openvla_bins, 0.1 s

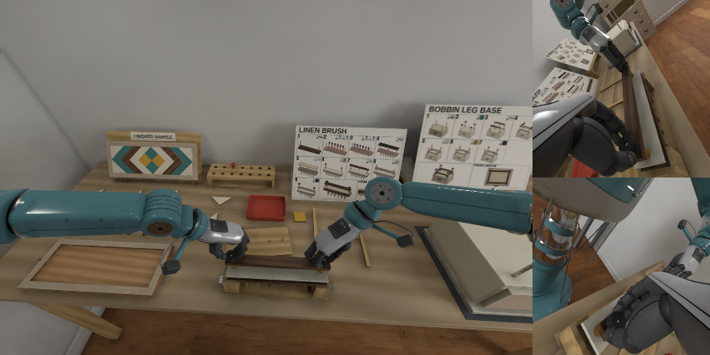R 148 207 526, 0 74 67, -95 20 -22, 20, tips 15 29 124, 21 65 125, 4 64 125. L -89 195 535, -1 74 68, -94 22 -25, 19, tips 13 -29 124, 21 -64 125, 4 -62 124. Base. Camera 1427, 0 -74 -67

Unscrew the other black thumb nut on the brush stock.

128 128 128 128 106 108 13 128 128 128 128 128 128 128 128 128 128 128 127 128 107 108 11 128 128 128 128 128 128 128 128 128 128 128 128
